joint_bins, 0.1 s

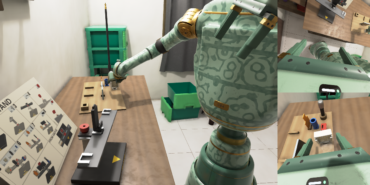R joints -37 56 23 89 39 -96 -43, 156 -756 860, -26 -76 -60, -95 30 3, 79. L joints 107 42 -63 131 -107 106 29, 336 84 1230, 21 -38 -90, -55 -81 21, 110. Torso joints 367. Base. Camera 801 314 1302, -57 -72 -39, -78 62 0

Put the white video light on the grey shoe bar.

131 130 123 118 125 138 125 183 128 128 128 128 128 128 128 255 128 128 128 128
